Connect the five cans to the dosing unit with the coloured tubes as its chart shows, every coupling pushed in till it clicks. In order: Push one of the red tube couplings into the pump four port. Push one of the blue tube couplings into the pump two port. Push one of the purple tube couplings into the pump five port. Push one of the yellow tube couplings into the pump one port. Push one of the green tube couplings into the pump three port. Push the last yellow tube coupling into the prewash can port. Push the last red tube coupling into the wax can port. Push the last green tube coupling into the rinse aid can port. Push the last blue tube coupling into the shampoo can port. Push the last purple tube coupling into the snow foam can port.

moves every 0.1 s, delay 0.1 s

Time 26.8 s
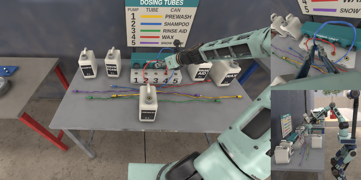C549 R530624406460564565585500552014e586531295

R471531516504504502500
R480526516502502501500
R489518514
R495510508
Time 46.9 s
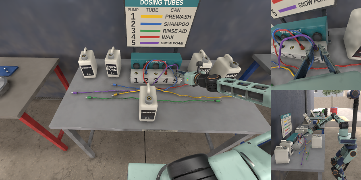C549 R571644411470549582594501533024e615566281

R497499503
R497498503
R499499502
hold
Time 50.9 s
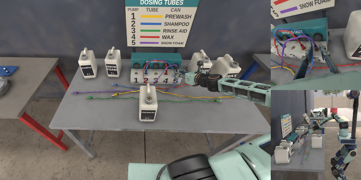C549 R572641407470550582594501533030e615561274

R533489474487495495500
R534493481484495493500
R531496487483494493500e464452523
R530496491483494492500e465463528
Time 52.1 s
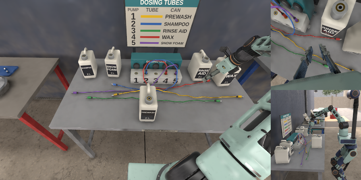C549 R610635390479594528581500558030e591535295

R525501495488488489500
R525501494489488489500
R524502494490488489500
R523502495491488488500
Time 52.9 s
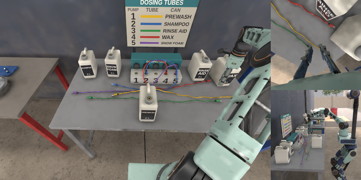C549 R630636384507600495555500584030e586545312

R520503494494486487500
R520503495495486487500
R519503494495486488500
R518505494496485488500
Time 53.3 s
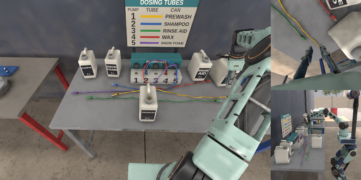C549 R639637381527596490536500593030e583544313

R519505493497485487500
R519505493498485487500
R521509493499486488500
R523515493499487489500
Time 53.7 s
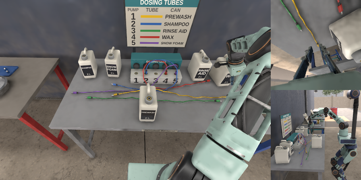C549 R648640378546588493515500599030e580539312

R520519494499490491500
R514522497500494495500
R508517499501497498500
R503509500
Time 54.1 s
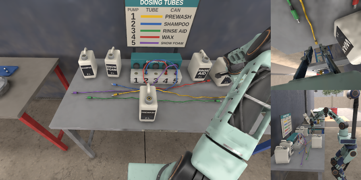C549 R657649376558582500499500600030e580541313

hold
hold
hold
hold
R509506500
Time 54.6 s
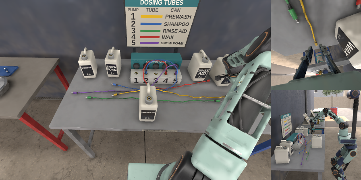C549 R657650376558581501499500600030e580541313

R518512500
R521517500500501501500
R517518501
R511518501
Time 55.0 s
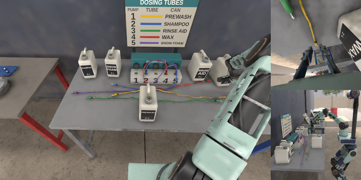C549 R663654376557582500499500600030e583546314

R507517500
R504513500e506510502
R502508500
R501505500
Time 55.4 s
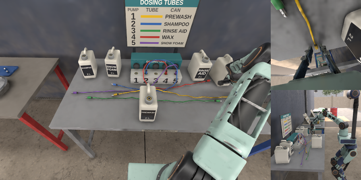C549 R666661376557582500499500600030e586552316

hold
hold
R500500500500500500470
hold
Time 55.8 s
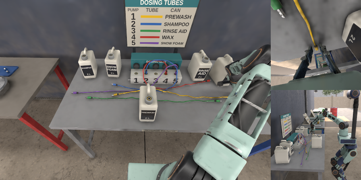C549 R667663376558582501499500600030e587553316

hold
hold
hold
hold
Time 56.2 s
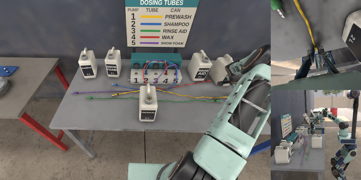C549 R667663376558582501499500600014e587553316

hold
hold
R494485500
R487469500
R479458499500501502500
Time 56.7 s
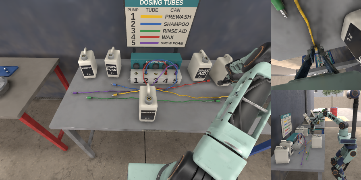C549 R665658376558582501499499600013e586551315

R473457499499503504500
R468455499499505506500
R464458500499506509500
R464459499500507511500
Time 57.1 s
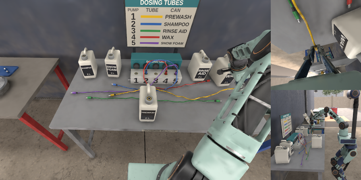C549 R653639376553585498504499600013e580538310

R463459499501508513500
R461459499501509514500
R460460500501510515500
R460461500502511515500
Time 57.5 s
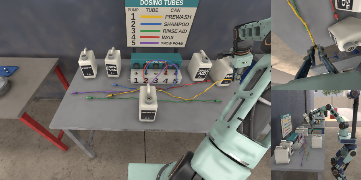C549 R636622376536593495516499599013e576529304

R459463500503511515500
R456466501503511515500e497491490
R454469501504512515500e497492490
R452472502505513515500
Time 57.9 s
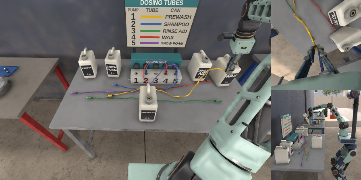C549 R618606377515599496532499595013e574524300

R451474503505513514500
R449479504505513514500
R449484505506513513500
R449489506507514512500
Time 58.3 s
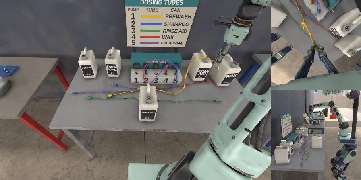C549 R597595378496600503549500587013e569518294

R449493507508514512500
R450498507508514511500
R451501508508515511500
R453503508509515510500
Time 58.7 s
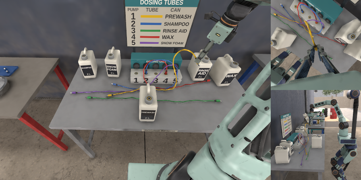C549 R575593381482597517567499574013e563511287

R453506508509515509500
R454508509509515508500
R456510510510515507500
R458512510510515506500
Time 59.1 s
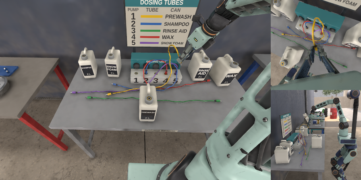C549 R553596386476590536584500554013e552505278

R459514510510515506500
R460516511510515505500
R460518512511516504500
R461518512511516503500
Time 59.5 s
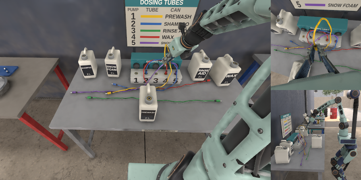C549 R535603391481582554595500533013e544503276

R465518512510515503500
R472515510508511503500
R480511507506507501500
R485509506504506501500
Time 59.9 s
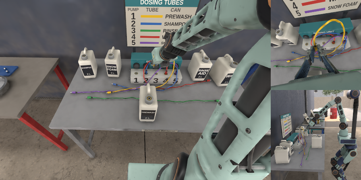C549 R523610395490574566599500515013e537503280

R486508506504506501500
R487508505504506501500
R485510505504507500500
R482513507505508500500e470506514
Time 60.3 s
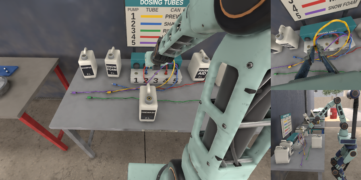C549 R518614397495571570600501507013e530504282

R479514509506509500500e472508517
R478517510506509500500e470512519
R470522515507510500500e461519526
R465529520507511499500e454527531
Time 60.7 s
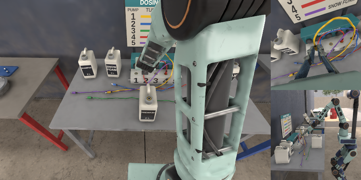C549 R509620401504565576600501494013e517507289

R470533523505509499500
R478532524504506500500
R490524522
R498517516501500500500
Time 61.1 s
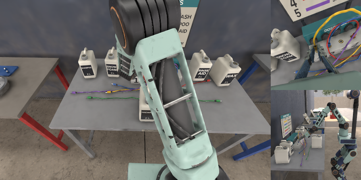C549 R498635412515559580598500481013e499522305

R501509509
hold
hold
hold
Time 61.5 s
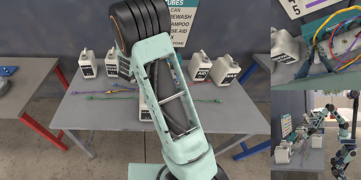C549 R498637414515558580598500482013e498524307

hold
hold
hold
R502506500501500500500
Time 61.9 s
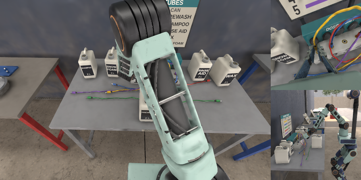C549 R498637414515558580598500482013e499524307

R503511501
R502511501501500500500
R500507500
R500507500
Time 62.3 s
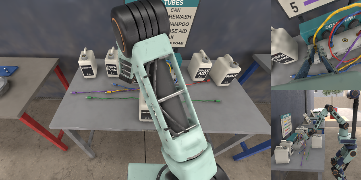C549 R499641414515557581598500482013e499526310

R500509500
R500512500
R500515499
R500517498
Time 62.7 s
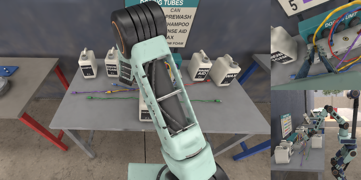C549 R499643415515556581598500482013e498528312

R500520497
R500519497
hold
R500510499
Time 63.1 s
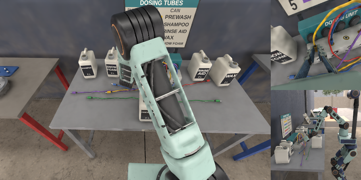C549 R499645415515554583598501481013e497530314

R500505499
R500501500
R500499500
R500499501
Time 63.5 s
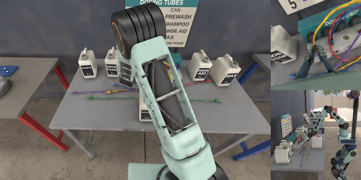C549 R499645414515557581598500482013e498529313

hold
R500499500
hold
R500499500500500500516
hold
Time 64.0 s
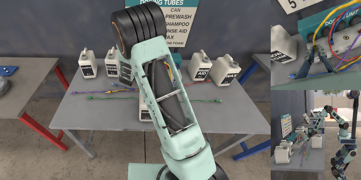C549 R499645414515558580598500482013e498529312

hold
hold
R500499498
R498492487
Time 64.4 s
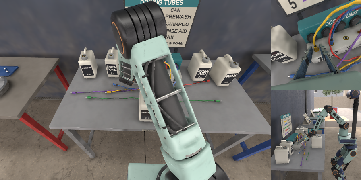C549 R499644414515558580598500482030e498529312

R495483475499499500500
R491479466495496501500
R488482464490492501500
R488488468486489501500
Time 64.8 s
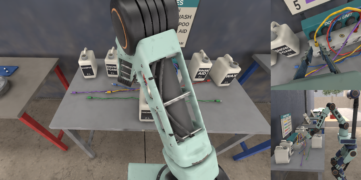C549 R496637403511561578599500486030e500521304

R488493474485488500500
R488498479484489500500
R487500481485490500500
R484500482485489500500e464504477
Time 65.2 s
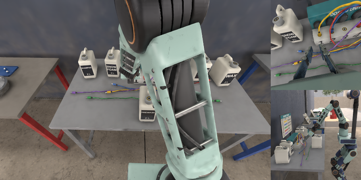C549 R491635392498577563600500503030e503513293

R484500481484489499500e462509481
R482500481484490497500e469510487
R483501481484491496500e476511494
R481503483483495496500e476514499
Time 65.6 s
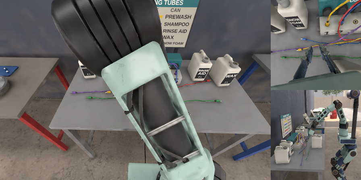C549 R483634384491590544598500519030e490515285

R477503484483500496500e474518502
R478502487485506497500e474520503
R481502490487512498500
R483502493489516499500
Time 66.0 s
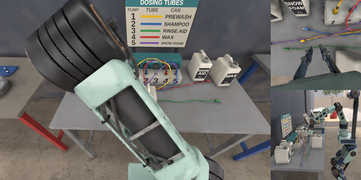C549 R474634378496598522599500516030e480522285

R484502495490517499500
R485501496491517500500
R485502498491517501500
R485502498491517502500
